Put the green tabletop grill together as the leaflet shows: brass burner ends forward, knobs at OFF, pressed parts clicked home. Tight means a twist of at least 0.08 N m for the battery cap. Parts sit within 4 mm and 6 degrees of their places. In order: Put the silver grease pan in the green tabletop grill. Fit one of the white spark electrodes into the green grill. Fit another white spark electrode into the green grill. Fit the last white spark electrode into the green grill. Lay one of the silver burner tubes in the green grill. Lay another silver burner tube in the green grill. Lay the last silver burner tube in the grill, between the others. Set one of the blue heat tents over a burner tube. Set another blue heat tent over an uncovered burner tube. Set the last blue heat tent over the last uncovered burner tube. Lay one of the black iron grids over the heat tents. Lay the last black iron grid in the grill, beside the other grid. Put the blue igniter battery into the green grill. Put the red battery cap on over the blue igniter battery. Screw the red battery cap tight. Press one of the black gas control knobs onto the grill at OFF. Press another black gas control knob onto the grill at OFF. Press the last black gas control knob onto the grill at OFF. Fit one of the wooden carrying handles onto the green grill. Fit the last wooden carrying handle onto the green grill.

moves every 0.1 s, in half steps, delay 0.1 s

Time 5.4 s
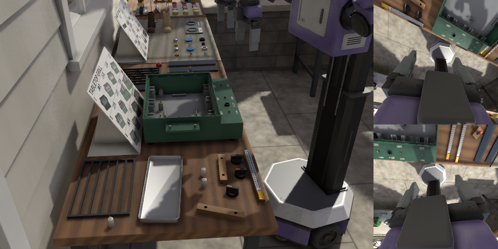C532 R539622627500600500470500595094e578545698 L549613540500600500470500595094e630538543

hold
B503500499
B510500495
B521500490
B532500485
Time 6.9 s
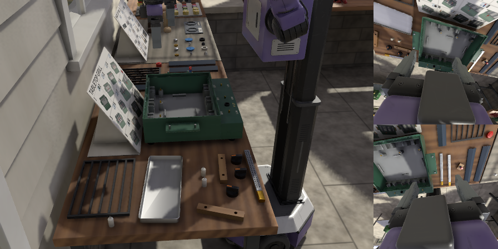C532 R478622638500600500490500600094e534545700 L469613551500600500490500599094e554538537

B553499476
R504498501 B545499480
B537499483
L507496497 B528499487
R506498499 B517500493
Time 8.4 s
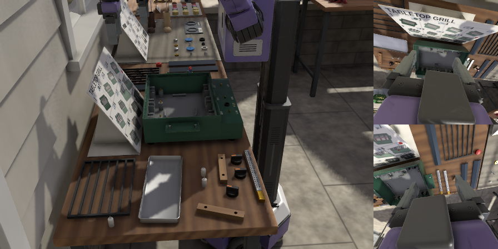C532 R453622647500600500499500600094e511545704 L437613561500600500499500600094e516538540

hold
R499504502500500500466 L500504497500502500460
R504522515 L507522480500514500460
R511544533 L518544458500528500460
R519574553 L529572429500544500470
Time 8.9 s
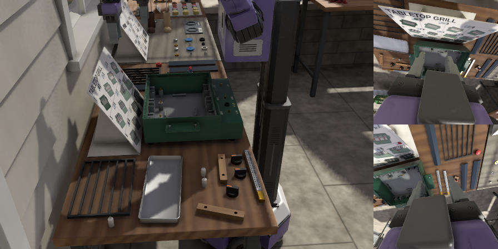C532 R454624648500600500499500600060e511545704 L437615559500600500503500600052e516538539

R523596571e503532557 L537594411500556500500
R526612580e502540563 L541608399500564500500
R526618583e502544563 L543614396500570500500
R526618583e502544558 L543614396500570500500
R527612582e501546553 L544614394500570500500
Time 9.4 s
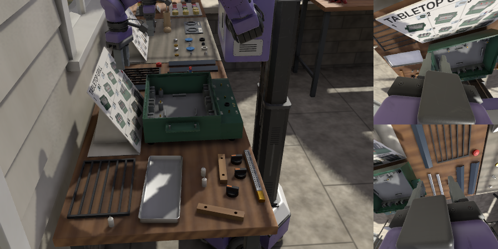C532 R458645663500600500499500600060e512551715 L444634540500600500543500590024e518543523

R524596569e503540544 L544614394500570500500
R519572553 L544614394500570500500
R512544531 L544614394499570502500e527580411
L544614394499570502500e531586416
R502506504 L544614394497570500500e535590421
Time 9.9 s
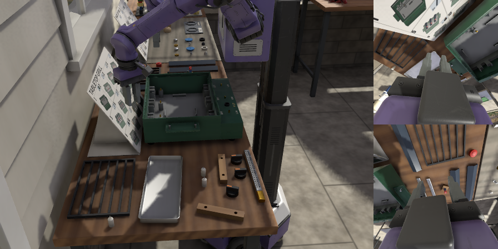C532 R462661675500600500499500600060e512559723 L453658519500600501581500559024e522557502

L543614393498570499500
L543614393498570499500
L543610396497568500500
L537594411499558502500
L529572429499544502500e530564472
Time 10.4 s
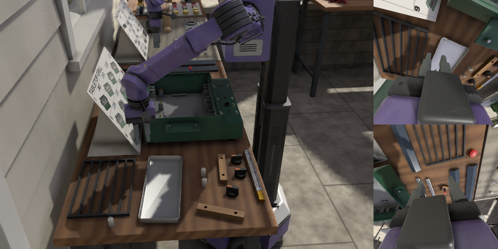C532 R462661675500600500499500600060e512559724 L462681497500600500599500513024e529576488

L517544456499528502500e520546482
hold
L503506492
L501500498498500499500
L500500500
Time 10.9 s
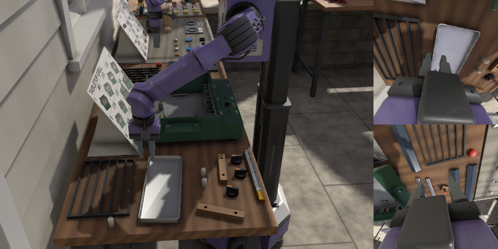C532 R462661675500600500499500600060e512559723 L465689490500600500600500497024e534585484

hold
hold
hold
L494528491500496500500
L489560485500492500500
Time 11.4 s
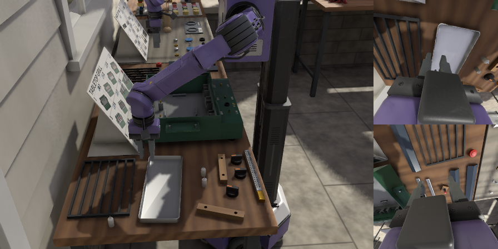C532 R462661675500600500499500600060e512559723 L465689490500600500600500497024e533585484

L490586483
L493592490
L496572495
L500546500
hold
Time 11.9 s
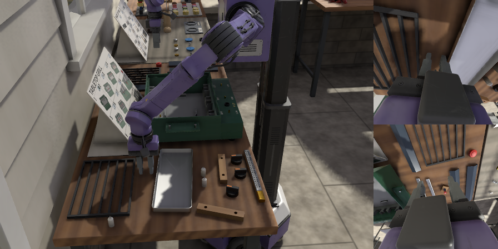C532 R462661675500600500499500600060e512559723 L463704487501600500600499501024e524590486

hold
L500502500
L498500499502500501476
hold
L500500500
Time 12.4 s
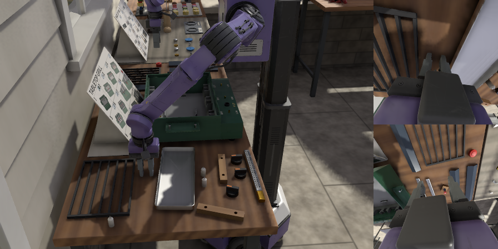C532 R462661675500600500499500600060e512559723 L463706487500600500600500500006e522591486

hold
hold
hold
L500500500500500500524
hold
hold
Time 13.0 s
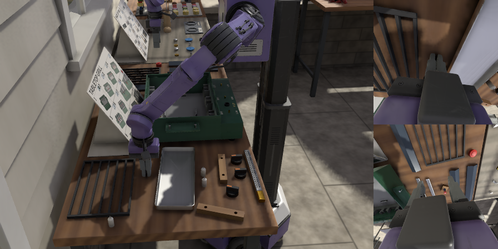C532 R462661675500600500499500600060e512559723 L463706487500600500600500501021e523592486

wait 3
L502484504
L507456507e535490489
L520432527e563488481
L539422555500502500500e561456490
L555428574500504500500e540424506
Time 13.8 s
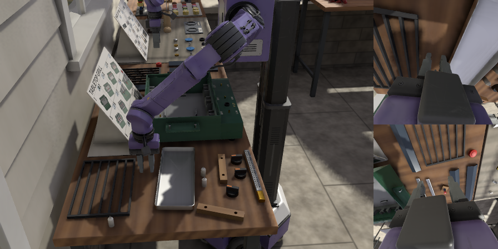C532 R462661675500600500499500600060e512559723 L465699489500600500600500501024e531589484

L558440574498504499500e508398526
L551454559e493402534
L533474536e487436528
L517488517e493466517
hold
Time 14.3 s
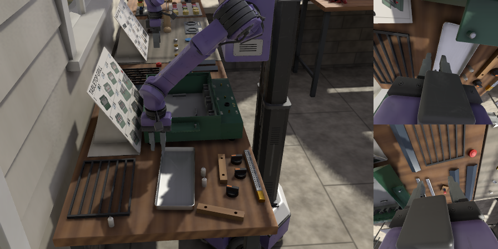C532 R462661675500600500499500600060e512559723 L474689501499600499600501499024e531574488

hold
hold
hold
hold
L501532498
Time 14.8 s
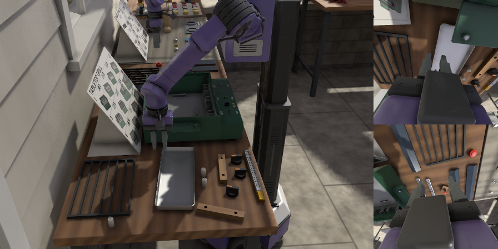C532 R462661675500600500499500600060e512559723 L475689502500600500600500499024e531573489

L500564497500502500500
L502588497e472566485
L500590497
L501570498
L500544500
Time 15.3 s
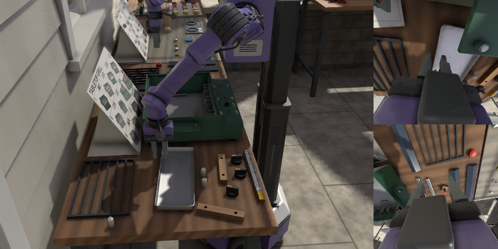C532 R462661675500600500499500600060e512559723 L475702502501600500600499498024e525583487

hold
L500506500
hold
L500500500500500500476
hold
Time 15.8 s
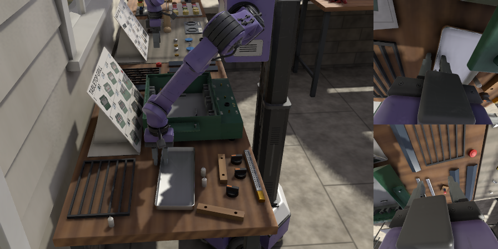C532 R462661675500600500499500600060e512559723 L475706502500600500600500498024e524585487

hold
hold
hold
hold
L502468494
L502436484
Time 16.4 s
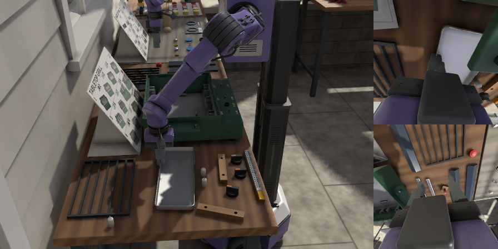C532 R462661675500600500499500600060e512559723 L475705502500600500600500498002e525584487

L503404455
L505384432e541410522
L504364439e525378548
L502348470e511356577
L499346522e509360590
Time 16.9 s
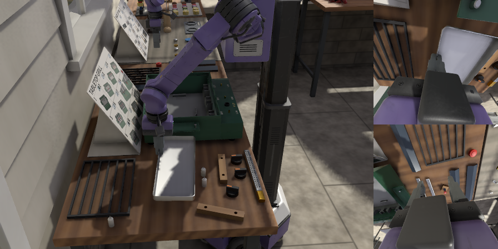C532 R462661675500600500499500600060e512559723 L475685492500600501600500498002e532571489

L498360568e509374600
L500398613498498499500e497400596
L500440643e482424590
L501474663501496498500e465444586
L503492670e454456585
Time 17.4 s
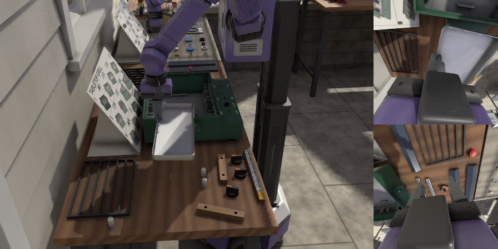C532 R462661675500600500499500600060e512559723 L475662510499600499600501499002e533547508

L502498674501496498500e448464589
L504500676
L506500677501496498500
L506502677
L506502677501496498500
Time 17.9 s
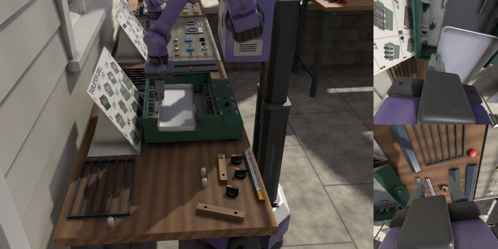C532 R462661675500600500499500600060e512559723 L475661545500600499600500502002e523539527

L506504677
L506506677501498498500
L505514674503498500500
L504546658503498500500
R500500500 L502586634
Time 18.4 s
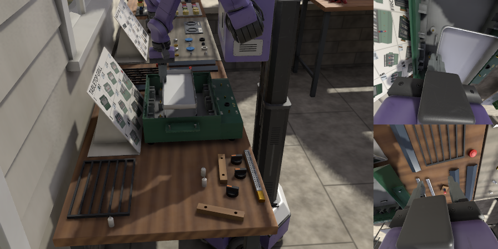C532 R462661675500600500499500600060e512559723 L475663580500600499600500505002e514538550

L501626594
L502648558
L503640530
L505614514
L505570504
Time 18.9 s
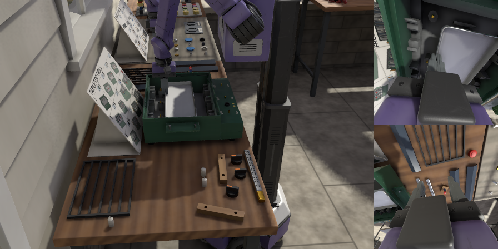C532 R462661675500600500499500600060e512559723 L475688595500600500600500505002e499553572

L506536502
hold
hold
hold
hold
L500498500498500499500
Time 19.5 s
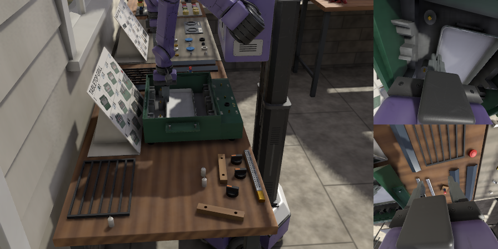C532 R462661675500600500499500600060e512559723 L475694595500600500600500505002e495560577

hold
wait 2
L500506500
L500512497
L500524497
L501528498
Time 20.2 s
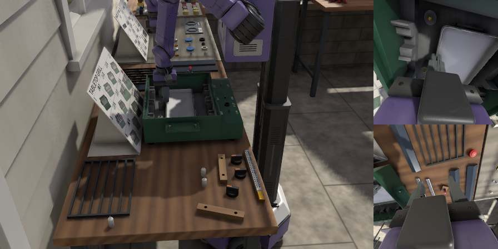C532 R462661675500600500499500600060e512559723 L475695595500600500600500505002e494561577

L501524498e488522503
hold
L500504500
hold
hold
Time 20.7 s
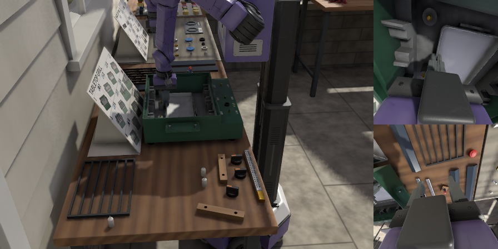C532 R462661675500600500499500600060e512559723 L475699595500600500600500505002e493564578

hold
L500500500500500500512
hold
L501500498
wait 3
L500480500
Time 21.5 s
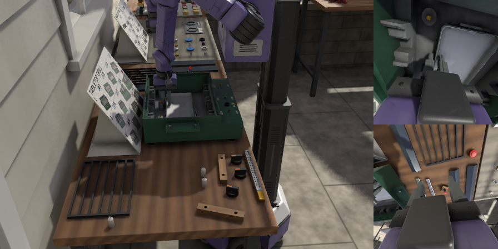C532 R462661675500600500499500600060e512559723 L475699595500600500600500505014e493564578

L500446500
L498416482500492500500
L501402451500482500500
L501410410500470500500
L503428369500456500500
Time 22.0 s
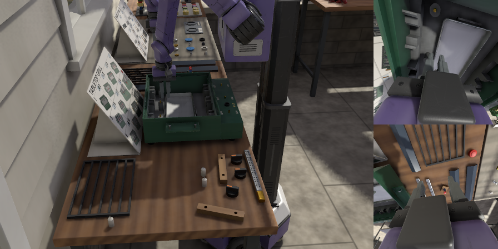C532 R462661675500600500499500600060e512559723 L475684589499600500599501513014e499551568

L508444343501448498524
L514454330501442498500
L521458328500440497500
L528460328498438499500
L535464328498438499500
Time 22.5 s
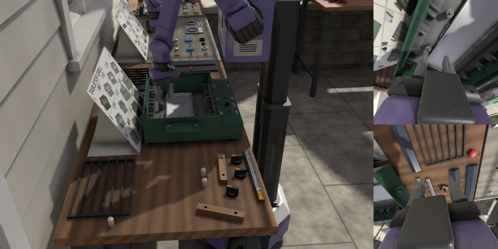C532 R462661675500600500499500600060e512559723 L477674555500600501586500550038e509542545

L541472327498436499500
L548490328498436499500
L555508328498436499500
L562526332498438499500
L567540336498438499500
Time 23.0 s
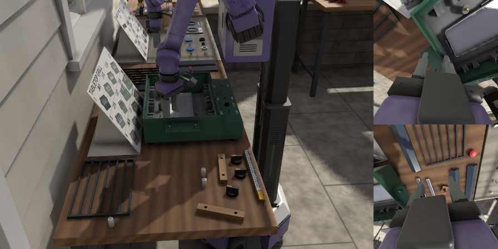C532 R462661675500600500499500600060e512559723 L485671524500600501560499580038e519540529

L573548338497438498500
L579552340497440498500
L585554344496440499500
L591554346496440499500
L590550362497446498500
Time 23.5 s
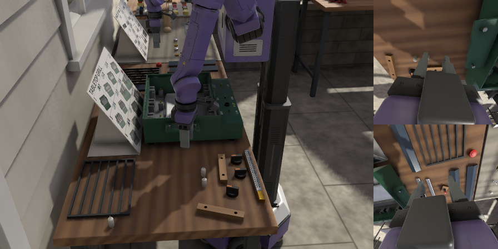C532 R462661675500600500499500600060e512559723 L501682490499600501517499599038e527549508

L579542384497454498500
L557528418498468499500
L534516453
L515506479498492499500
hold
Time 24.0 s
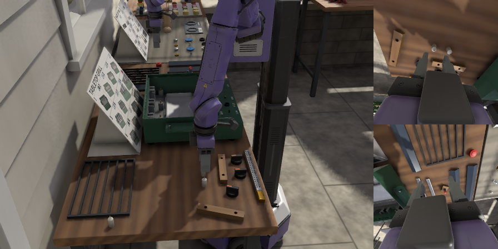C532 R462661675500600500499500600060e512559723 L512688474500600501495499600038e533556499

hold
hold
hold
hold
hold
L497530498
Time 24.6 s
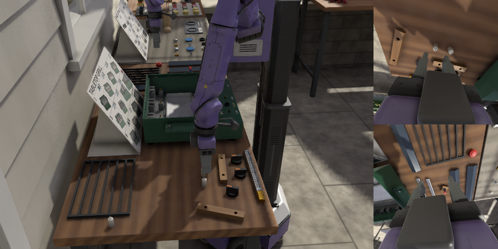C532 R462661675500600500499500600060e512559723 L512688473500600500495500600038e533556499

L494562495
L495588496
L495592496
L498572499
L500544500
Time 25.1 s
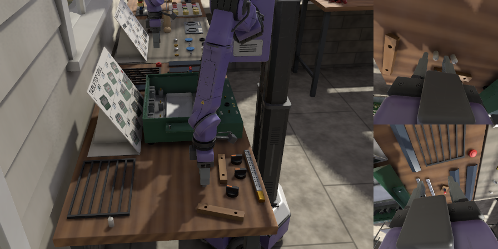C532 R462661675500600500499500600060e512559723 L511702473501600501495499600038e528565494

hold
hold
hold
L500502500499500502462
hold
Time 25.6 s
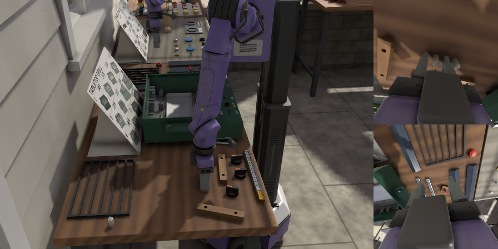C532 R462661675500600500499500600060e512559723 L511705473500600500495500600034e527570492

hold
hold
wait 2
L498468506
L493436517
L475410551
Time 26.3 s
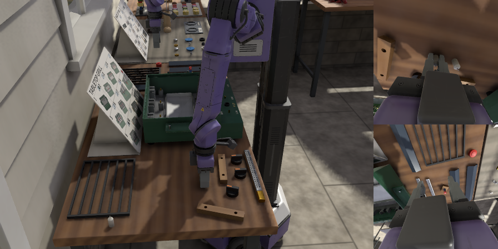C532 R462661675500600500499500600060e512559723 L511703473500600500495500600015e527566493

L458406588
L443410619
L437416635
L435422641501500498500
L434426642
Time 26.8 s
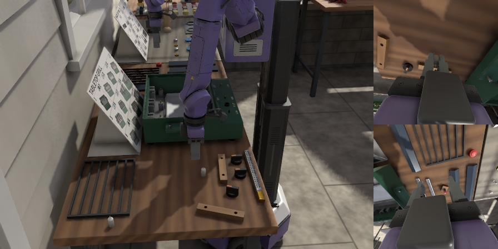C532 R462661675500600500499500600060e512559723 L503686490499600499495501600015e522552508

L435430645
L432434648
L430446652
L429464653
L428494655
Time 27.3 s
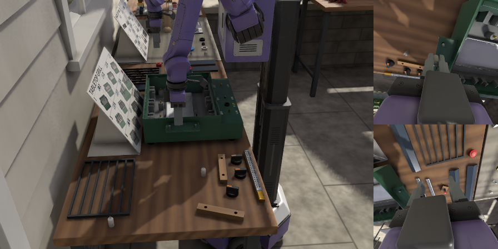C532 R462661675500600500499500600060e512559723 L489672519500600499494501600015e517539534

L429522653
L429548649
L435566641
L453576606
L470576569
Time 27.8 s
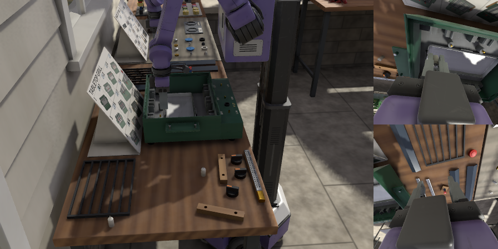C532 R462661675500600500499500600060e512559723 L474678552501600499495502600015e503546557

L485556534
L493532513
hold
hold
hold
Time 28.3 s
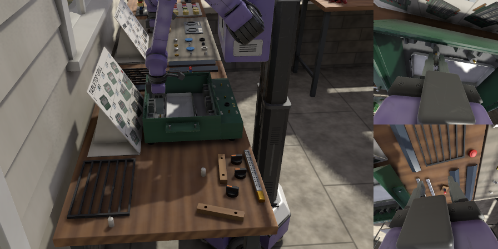C532 R462661675500600500499500600060e512559723 L472687558500600500495500600015e497552558

hold
hold
L500500500
hold
hold
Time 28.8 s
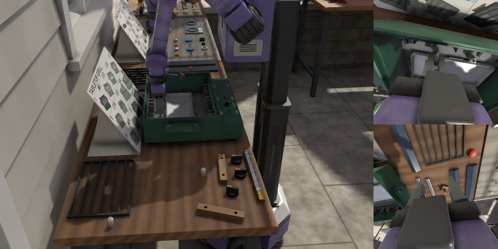C532 R462661675500600500499500600060e512559723 L472687558500600500495500600015e497552558

L500502500
L498506499
L498512499
L498516499
L500514500
hold
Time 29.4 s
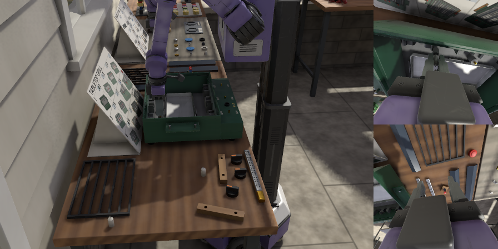C532 R462661675500600500499500600060e512559723 L471688558500600500495500600015e496553558

hold
hold
hold
L500510500
L500520500
L500522500
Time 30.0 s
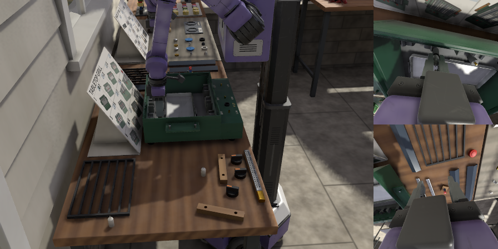C532 R462661675500600500499500600060e512559723 L471690558500600500495500600015e494555558

L501518498
L501508498
L501498498
L501496498
hold
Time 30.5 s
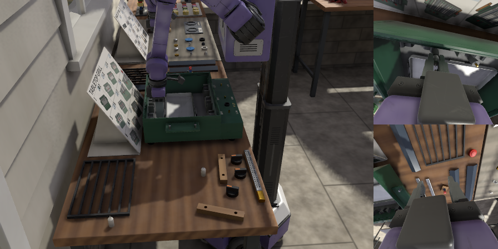C532 R462662675500600500499500600060e512559723 L471691558500600500495500600015e494555558

hold
hold
hold
hold
L501498498500500500513
